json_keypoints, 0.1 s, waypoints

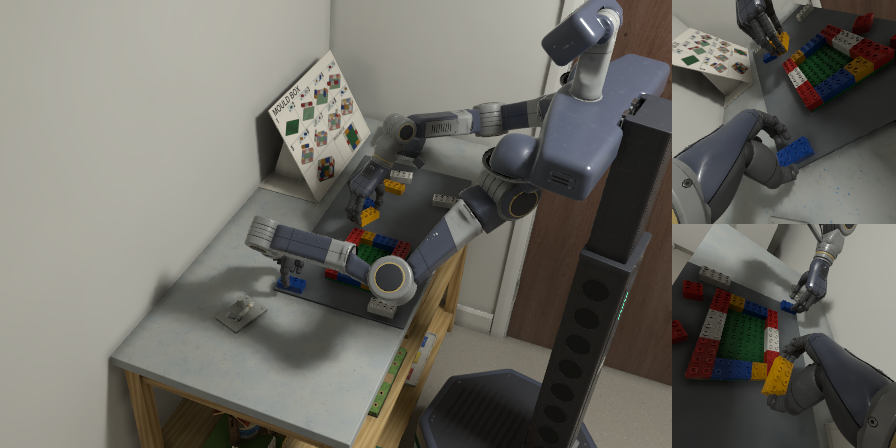R 480 94 89, 0 0 -100, 24 97 0, 58, tips 15 11 124, 24 83 125, 7 83 125, -10 42 56, -22 42 51. L 522 366 49, 0 0 -100, -24 97 0, 40, tips 15 -20 124, 24 -74 126, 6 -74 125, -10 -41 66, -21 -39 59. Base. Camera -300 1441 1269, 43 -66 -62, -83 -56 3
{"right": {"points": [480.0, 94.0, 209.3, 470.5, 56.5, 89.3, 489.4, 131.9, 89.4], "thumb": [14.8, 10.5, 124.5], "index": [23.9, 83.0, 125.4], "middle": [6.6, 83.3, 125.2], "ring": [-9.8, 42.0, 56.0], "little": [-21.8, 41.8, 50.6]}, "left": {"points": [522.6, 365.9, 168.5, 515.1, 395.2, 48.6, 529.7, 337.5, 48.4], "thumb": [15.3, -19.6, 124.0], "index": [23.9, -74.2, 125.6], "middle": [6.4, -74.0, 125.3], "ring": [-10.1, -40.7, 66.2], "little": [-21.1, -38.9, 59.3]}, "base": [0.0, 0.0, 0.000]}

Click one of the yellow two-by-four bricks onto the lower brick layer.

{"right": {"points": [474.2, 165.3, 209.2, 473.5, 134.8, 88.9, 474.6, 198.2, 89.5], "thumb": [16.9, 41.0, 118.5], "index": [22.5, 66.3, 123.5], "middle": [6.0, 67.5, 122.1], "ring": [-9.9, 42.1, 55.8], "little": [-21.4, 41.8, 50.5]}, "left": {"points": [522.5, 365.5, 169.0, 514.5, 395.2, 49.2, 529.8, 337.1, 48.8], "thumb": [15.4, -19.0, 124.6], "index": [23.5, -73.3, 125.1], "middle": [6.4, -73.6, 124.9], "ring": [-10.3, -40.2, 65.6], "little": [-21.5, -38.8, 59.3]}, "base": [0.2, 0.6, 0.000]}
